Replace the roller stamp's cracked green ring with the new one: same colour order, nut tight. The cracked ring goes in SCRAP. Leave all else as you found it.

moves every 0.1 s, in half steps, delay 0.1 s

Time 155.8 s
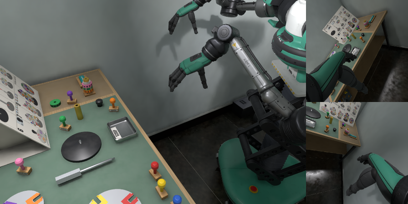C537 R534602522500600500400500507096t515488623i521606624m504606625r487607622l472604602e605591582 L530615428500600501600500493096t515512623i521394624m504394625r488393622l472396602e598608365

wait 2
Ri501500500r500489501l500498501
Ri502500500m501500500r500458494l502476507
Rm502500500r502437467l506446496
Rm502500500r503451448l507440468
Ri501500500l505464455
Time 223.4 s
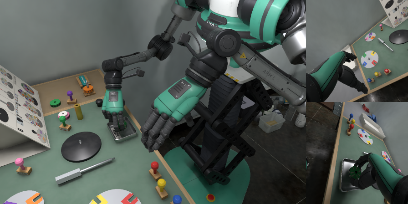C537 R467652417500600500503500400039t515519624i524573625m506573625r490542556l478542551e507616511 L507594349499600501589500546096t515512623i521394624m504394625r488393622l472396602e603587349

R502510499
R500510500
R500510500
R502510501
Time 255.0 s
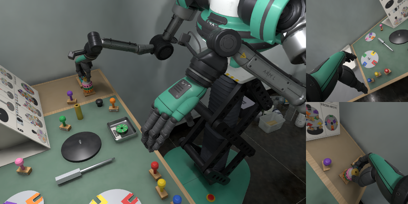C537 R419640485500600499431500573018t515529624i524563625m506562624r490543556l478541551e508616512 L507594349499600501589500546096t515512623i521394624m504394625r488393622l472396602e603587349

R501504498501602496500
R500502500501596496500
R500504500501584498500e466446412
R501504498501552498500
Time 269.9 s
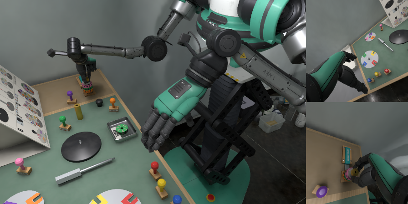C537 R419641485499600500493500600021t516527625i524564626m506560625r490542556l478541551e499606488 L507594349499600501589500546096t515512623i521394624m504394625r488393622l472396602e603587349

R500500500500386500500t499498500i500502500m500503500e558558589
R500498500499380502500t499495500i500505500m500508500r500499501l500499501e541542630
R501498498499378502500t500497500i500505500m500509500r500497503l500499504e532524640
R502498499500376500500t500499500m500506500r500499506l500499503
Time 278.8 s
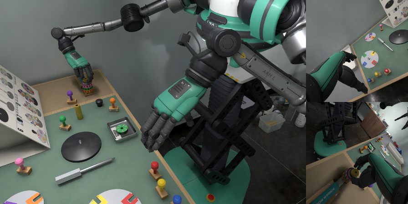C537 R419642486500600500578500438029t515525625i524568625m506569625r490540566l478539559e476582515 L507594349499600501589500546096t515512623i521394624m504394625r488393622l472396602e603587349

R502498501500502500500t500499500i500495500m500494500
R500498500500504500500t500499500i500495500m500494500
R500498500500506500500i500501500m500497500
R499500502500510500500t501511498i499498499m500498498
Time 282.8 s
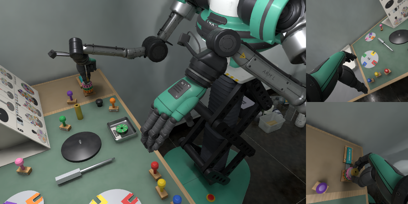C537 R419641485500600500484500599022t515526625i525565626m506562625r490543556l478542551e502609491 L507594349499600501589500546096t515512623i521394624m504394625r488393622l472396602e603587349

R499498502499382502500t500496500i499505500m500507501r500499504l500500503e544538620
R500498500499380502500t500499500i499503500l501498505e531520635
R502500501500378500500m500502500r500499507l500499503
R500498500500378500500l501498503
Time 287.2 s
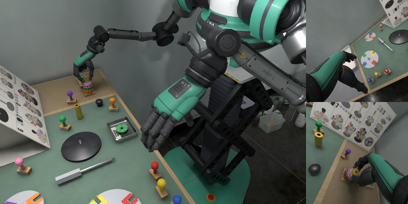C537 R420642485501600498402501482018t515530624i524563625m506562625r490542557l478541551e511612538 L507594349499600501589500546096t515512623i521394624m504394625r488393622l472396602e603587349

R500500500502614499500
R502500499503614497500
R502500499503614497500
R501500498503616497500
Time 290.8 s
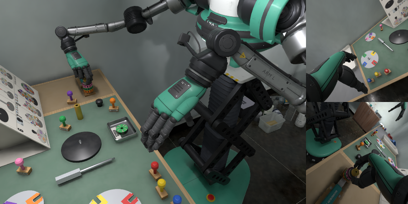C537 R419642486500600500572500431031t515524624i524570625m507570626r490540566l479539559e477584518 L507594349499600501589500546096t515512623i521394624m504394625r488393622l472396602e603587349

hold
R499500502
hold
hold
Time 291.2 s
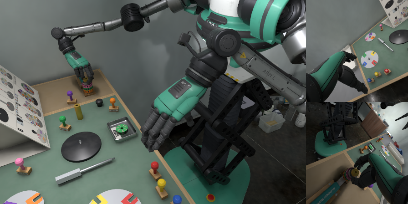C537 R419642486500600500579500438031t515524624i524570625m507570626r490540566l479539559e476581515 L507594349499600501589500546096t515512623i521394624m504394625r488393622l472396602e603587349

Rt500502500i500497500m500496500
Rt500505500i500495500m500494500
R502500501i500495500m500494499
R502502501500502500500t500504500i500495500m500494499
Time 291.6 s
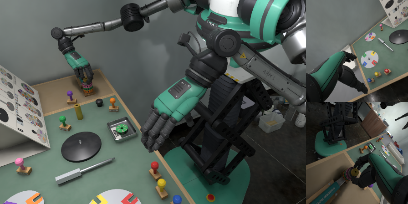C537 R419642486500600501579500438028t515525624i524568625m507568626r490540566l479539559e476581515 L507594349499600501589500546096t515512623i521394624m504394625r488393622l472396602e603587349

R500502500500504500500t500499500i500495500m500494500
R500500500500506500500t500501500i500499500m499500500
R500500500500510500500t501511497i499496498m499497498r500501499l500500499
R499502502500516500500t502523493i498492497m499493496r500500497l501500497
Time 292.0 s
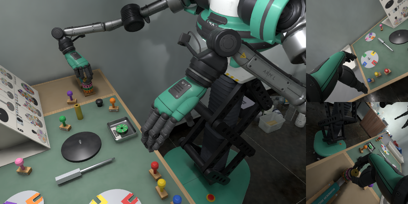C537 R419642486500600501577500436022t515526625i524563626m506562626r490540566l479539559e476582516 L507594349499600501589500546096t515512623i521394624m504394625r488393622l472396602e603587349

R500502500500526500500t503528490i498488496m500488495
R500500500500540500500t503522493i498490497m500490496r500500497l501501497
R502500501500562500500t504523492i498489496m500489495r500500497
R502500501500580500500t505525491i498487496m499488495r500500497l500500498
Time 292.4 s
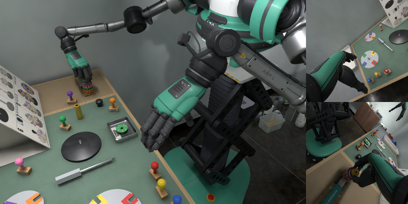C537 R419642486500600501564501423018t514530624i524563625m506562625r490540563l479539556e479586521 L507594349499600501589500546096t515512623i521394624m504394625r488393622l472396602e603587349

R502500501500594500500r500500497l500500498
R502498501498600499500i498488496r500500497l500500498
R502498501498580499500t505526491r500501497l500501498
R502498499498554499500
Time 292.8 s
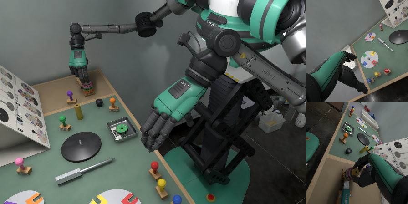C537 R419642485501600501506501400017t514530624i524562625m505561624r490540559l479540554e492597536 L507594349499600501589500546096t515512623i521394624m504394625r488393622l472396602e603587349

R501498498500540500500e528510526
R501500498500536500500r499501499l500501499
R501498498500536500500
R502498501500540500500
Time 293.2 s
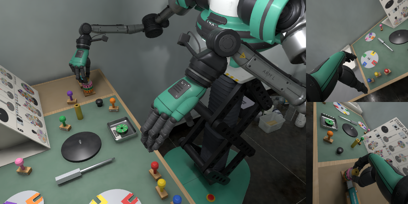C537 R419642485501600500472500404017t514530624i524562625m505561625r490541557l478541552e499600542 L507594349499600501589500546096t515512623i521394624m504394625r488393622l472396602e603587349

R502500501502566501500r500501499l500500499
R502500501502592501500
R502500499500606500500e546538490
R502500501500610500500
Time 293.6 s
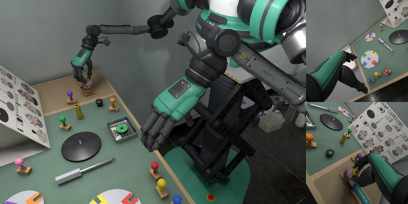C537 R420642485501600500433501426017t514530624i524562625m505562625r490542556l478542551e506604546 L507594349499600501589500546096t515512623i521394624m504394625r488393622l472396602e603587349

R502500501500610500500
R502502501501610498500i497486495m501489495r500501500
R500502500501602498500
R501502498502592499500
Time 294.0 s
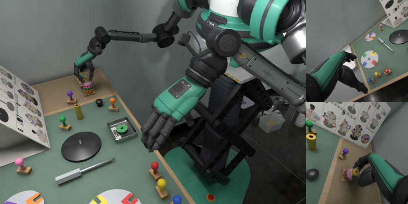C537 R420642485500600499400500494017t514530624i524563625m505562625r490542556l478542551e512613536 L507594349499600501589500546096t515512623i521394624m504394625r488393622l472396602e603587349

R502502499502578499500
R502502499502564499500
R502502499503558497500
R502502501501556496500
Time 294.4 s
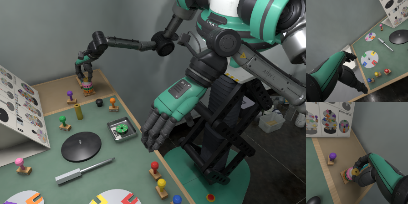C537 R420642485499600499413500549017t514530624i524563625m506562624r490543556l478542551e510616521 L507594349499600501589500546096t515512623i521394624m504394625r488393622l472396602e603587349

R502502499501556498500
R502502499501552498500
R501502498501534498500
hold
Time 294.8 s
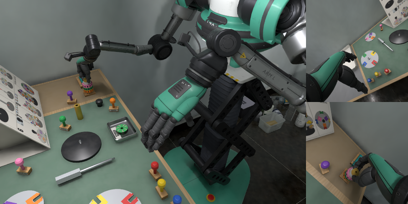C537 R420642485499600500438500579017t514530624i524563625m506562624r490543556l478542551e506615510 L507594349499600501589500546096t515512623i521394624m504394625r488393622l472396602e603587349

hold
hold
hold
hold
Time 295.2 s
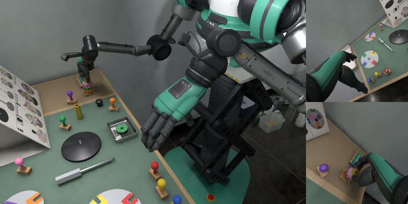C537 R420642485499600500443500582017t514530624i524563625m506562624r490543556l478542551e505614508 L507594349499600501589500546096t515512623i521394624m504394625r488393622l472396602e603587349

R500502500501518498500t505527490i497485495
R500502500501538498500t506528489i497484494
R500502500499548498500
R500502500498550499500
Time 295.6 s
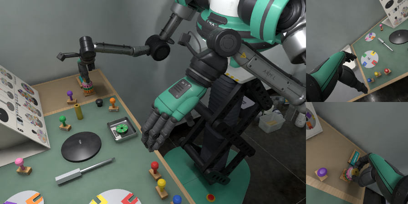C537 R420642485500600500458500591017t515530624i525563625m506561624r490543556l478542551e503613504 L507594349499600501589500546096t515512623i521394624m504394625r488393622l472396602e603587349

R500502500500548500500
R500502500501548498500
R500502500499550498500e482470445
R500504500499546498500e489470437
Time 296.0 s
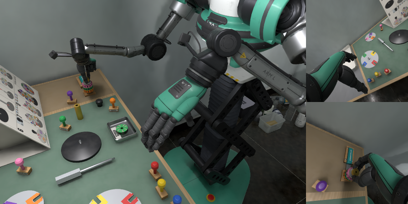C537 R419642485500600500491500600017t514530624i525562625m507562624r490543556l478542551e499608496 L507594349499600501589500546096t515512623i521394624m504394625r488393622l472396602e603587349

R501504498500530500500
hold
hold
hold
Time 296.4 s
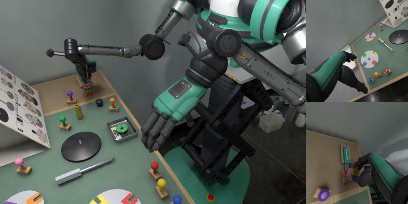C537 R419642485499600500509500600017t514530624i525563625m507562624r490543556l478542551e497604488 L507594349499600501589500546096t515512623i521394624m504394625r488393622l472396602e603587349

hold
hold
R499504502499516498500e496484478
R499504502499534498500e486468461
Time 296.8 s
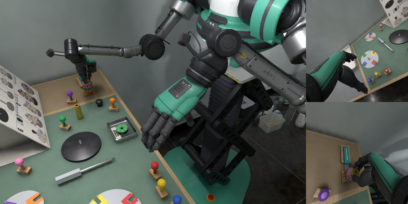C537 R419642485499600500510500599017t515530624i525563625m507561624r490543556l478542551e497604488 L507594349499600501589500546096t515512623i521394624m504394625r488393622l472396602e603587349

R500504500500542500500
R500504500500542500500
R500504500499542498500
R500504500499542498500t511528489
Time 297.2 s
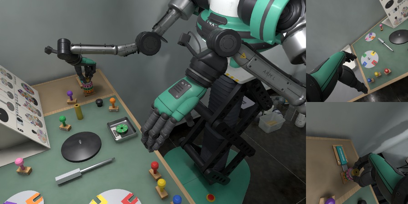C537 R419641486499600501538500592017t511531624i525562625m507563624r490543556l478542551e493597481 L507594349499600501589500546096t515512623i521394624m504394625r488393622l472396602e603587349

R501504498500544500500
R501504498500540500500t514528489i496485494
R501504498498526499500
Rt515528489
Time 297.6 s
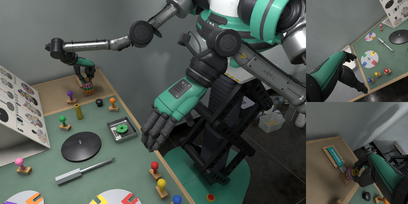C537 R419642485500600501562499578016t509531623i524562625m507562624r490543556l478542551e487587479 L507594349499600501589500546096t515512623i521394624m504394625r488393622l472396602e603587349

hold
Rt516528488
R500500500500500500500
hold
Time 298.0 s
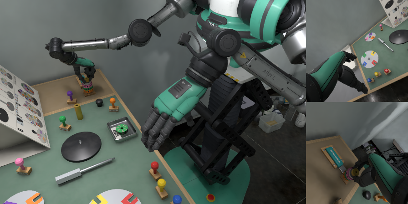C537 R419642485500600501564500577016t509531623i524562625m507562624r490543556l478542551e486586479 L507594349499600501589500546096t515512623i521394624m504394625r488393622l472396602e603587349

Rt517528488
hold
Rt514524491i497485495m499490497
R500502500498500499500t506510497i499494498m499496499
R500504500498498499500t499500500i500501500m500501500
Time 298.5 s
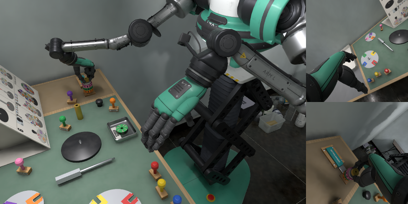C537 R419641485500600501563499578016t511531623i523562625m507561624r490543556l478542551e486586478 L507594349499600501589500546096t515512623i521394624m504394625r488393622l472396602e603587349

R500504500498496501500t500499500
R500504500499494502500t501499500i500502500m500503500
R500494500500494500500t501499500i500502500m500503501
R499480502t501496500i500505500m500506501
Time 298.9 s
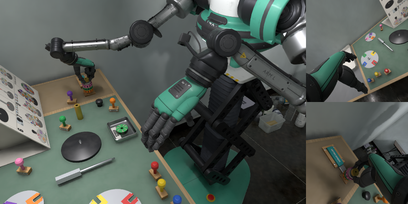C537 R419642485500600500561500580020t510529624i524564625m507562624r490543556l478542551e487587478 L507594349499600501589500546096t515512623i521394624m504394625r488393622l472396602e603587349

R499460502500484500500t503490500i500510500m500511501r500500503l500499501
R501446502499464502500t503486500i500515500m500515500r500499504l501498505
R509442507499444502500t503487500m500512500r500498507
R516442511500430500500e559564496
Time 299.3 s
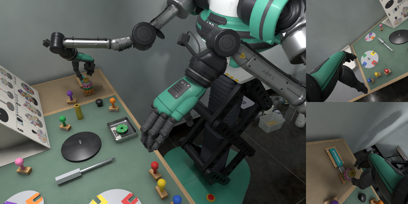C537 R419635485500600500550501587041t513519624i524575625m507575625r490543559l478540553e491589474 L507594349499600501589500546096t515512623i521394624m504394625r488393622l472396602e603587349

R522448512502424501500r500500503l500500504e558576522
R525454513501422502500t501499501m499501501r500500502l500500504e554578546
R531456517499422502500l500499502e547574561
R536456518500424500500r500499501l501500501e541564568
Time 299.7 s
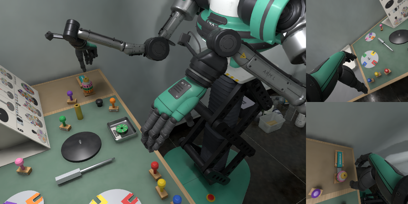C537 R423623487499600500500500600055t514511624i524581625m507581625r490541564l478539558e503603477 L507594349499600501589500546096t515512623i521394624m504394625r488393622l472396602e603587349

R535460516500436500500r500499501e532546559
R530464512500454500500
R519478507500474500500r500500501
hold
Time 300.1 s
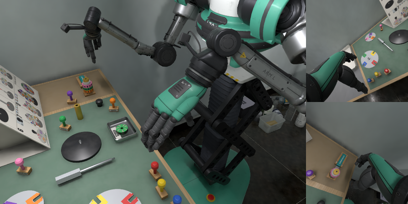C537 R430615490500600499456500590055t515511625i524581625m506582626r490540566l479539559e510613488 L507594349499600501589500546096t515512623i521394624m504394625r488393622l472396602e603587349

hold
R498500501
hold
hold
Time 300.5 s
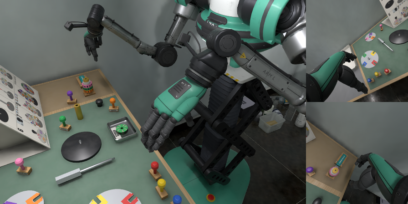C537 R431614491500600500452500588055t515511625i524581625m506582626r490540566l479539559e510614489 L507594349499600501589500546096t515512623i521394624m504394625r488393622l472396602e603587349

hold
hold
hold
hold
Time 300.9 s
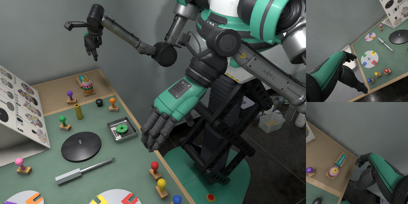C537 R431614491500600500452500588055t515511625i524581625m506582626r490540566l479539559e510614489 L507594349499600501589500546096t515512623i521394624m504394625r488393622l472396602e603587349

hold
hold
hold
hold
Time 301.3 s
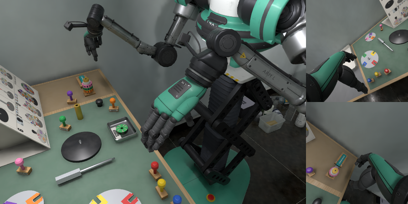C537 R431614491500600500452500588055t515511625i524581625m506582626r490540566l479539559e510614489 L507594349499600501589500546096t515512623i521394624m504394625r488393622l472396602e603587349

done
